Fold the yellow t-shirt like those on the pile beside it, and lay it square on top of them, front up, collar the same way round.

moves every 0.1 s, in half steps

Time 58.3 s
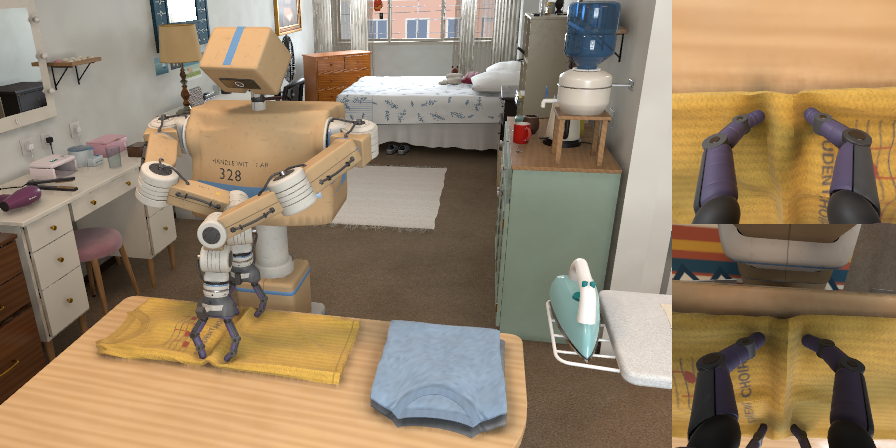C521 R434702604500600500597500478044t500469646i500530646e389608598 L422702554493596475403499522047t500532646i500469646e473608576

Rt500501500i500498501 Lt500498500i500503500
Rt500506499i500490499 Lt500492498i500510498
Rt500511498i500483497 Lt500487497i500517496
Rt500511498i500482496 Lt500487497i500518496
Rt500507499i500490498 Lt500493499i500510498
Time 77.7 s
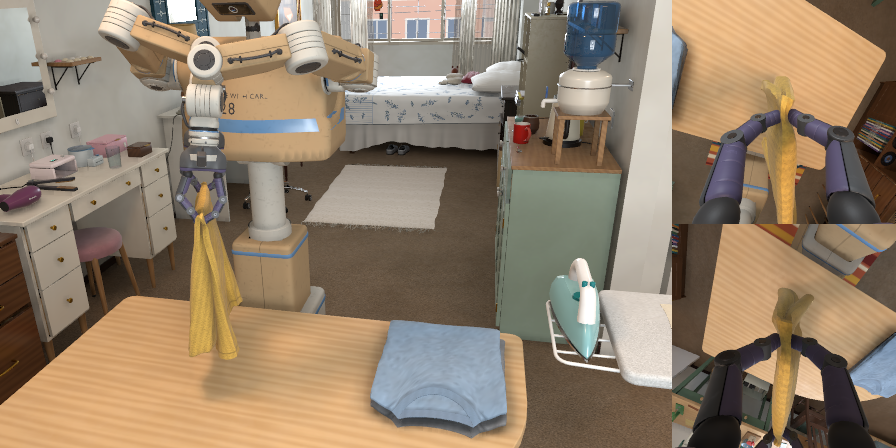C521 R418607586486599497597514521002t500490643i500509644e382516604 L429607535491597477403486478002t500511644i500491644e483529573

R470494459497474511500 L514492470500476512500
R469494458495474510500 L514494470500474512500
R471494457495476510500 L514496470499476510500
R472494454495476510500 L513494471497476511500
R471496452493474511500e514490508 L513494471496476512500
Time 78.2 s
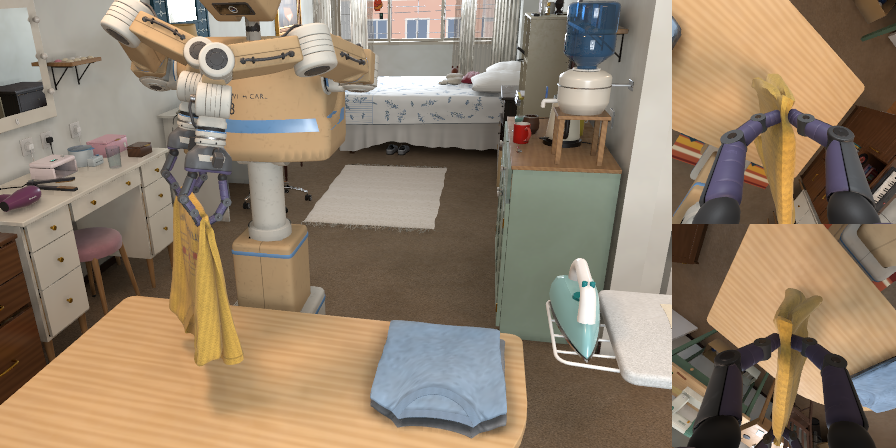C521 R410605572478597489587524543002t500490643i500508644e384514606 L433605525486595473413475457002t500511644i500491644e488530570

R471498452493474511500 L514496473496476512500
R473496453493476511500 L510496475496476512500
R474496450493476511500 L509498473496476512500
R476498449492476510500 L508500474494478513500
R477500451490478511500e496516490 L509500476493480511500
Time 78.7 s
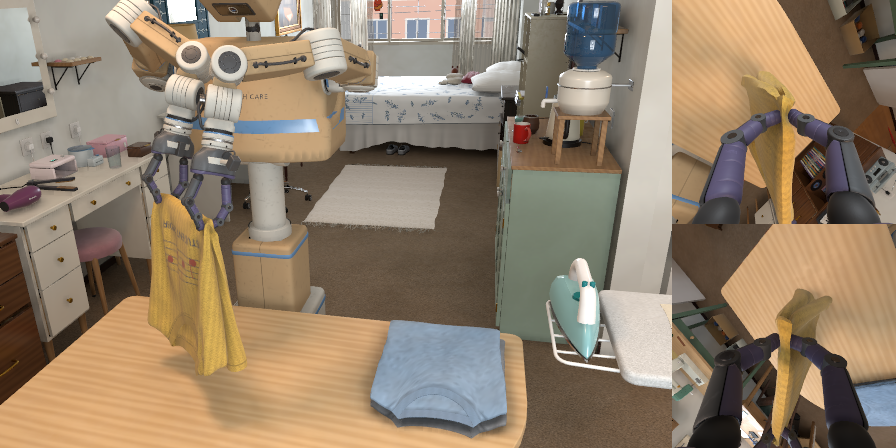C521 R402604557472593477572536559001t500490643i500508644e387514606 L435604517482592465428464441002t500511644i500492644e493532568

R474500450490480511500e496516490 L507498477492480510500
R477500451489480509500e499510494 L504498476490480511500
R477500451489478509500e492516491 L504500476491480512500
R477500451487480510500e491520489 L504502476490480511500
R478500448487480510500e492518491 L501500476488480512500
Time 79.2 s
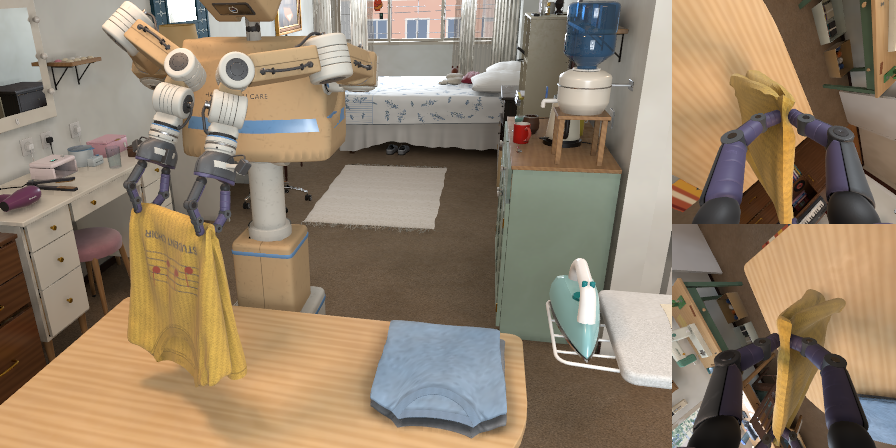C521 R396604544470588465557547567001t500490643i500508644e385518604 L436604510481588456443453433002t500511644i500492644e496534566

R480500449487480510500e489520490 L503500477489482509500
R481502450486482508500e485526488 L503500477489482509500
R481502450488482507500e481528488 L500502477489482509500
R484500451488482507500e482528490 L499502475488484507500
R485500453487484506500e484528489 L499500475488486507500
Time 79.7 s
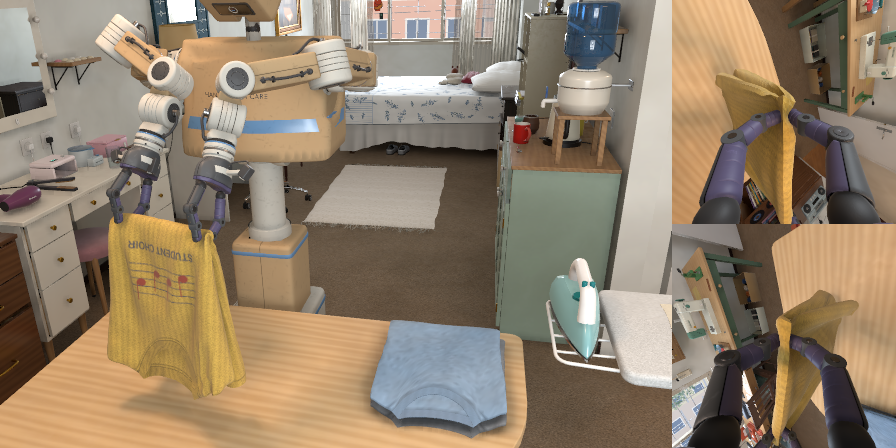C521 R391604527471581449540559571001t500490643i500508644e381525601 L436603501482580443460441430002t500511644i500492644e496537566

R485502453487486506500e485528491 L500500477488486507500
R486502455489486505500e488528491 L499500475490486506500
R489502460489488505500e490528492 L500502477491488505500
R490500461489490505500e493528493 L499502479490490504500
R492500465490490504500e499522494 L500500481490492504500
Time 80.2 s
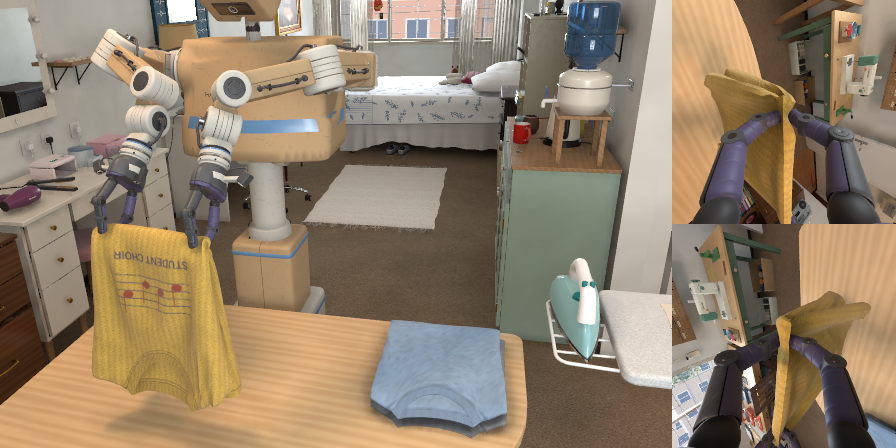C521 R388604514473574439529567568001t500490643i500508644e378532598 L436603493486574434471433431002t500511644i500492644e492539567

R495502468492490502500e499524494 L500502484492492502500
R495500473494492501500e499524494 L501500486493492504500
R494500478494494501500e500520496 L500500488493494504500
R496502482494496501500 L501502490494496501500
R496500486494496501500 L501500490496496500500
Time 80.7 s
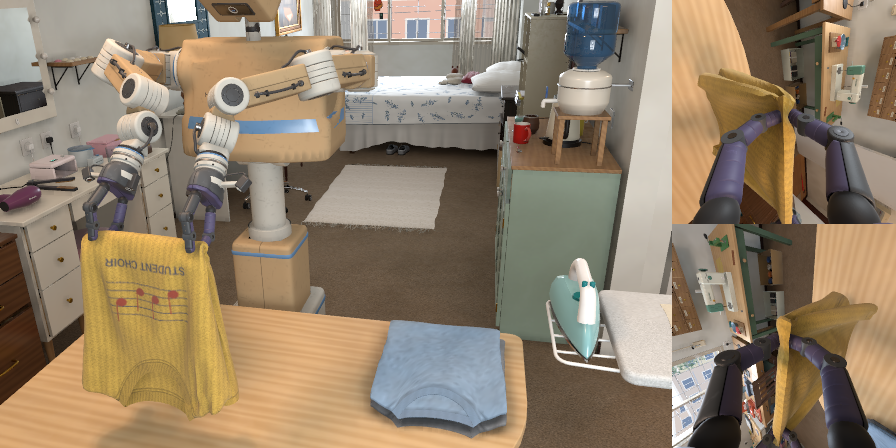C521 R387604506476571433524571566001t500490643i500508644e377537597 L436603488488570430476429434002t500511644i500492644e489542567

R498500489 L501500494497496502500
R497502495498498501500 L502502499
R500500500498498501500 L503502501
hold
R500500504
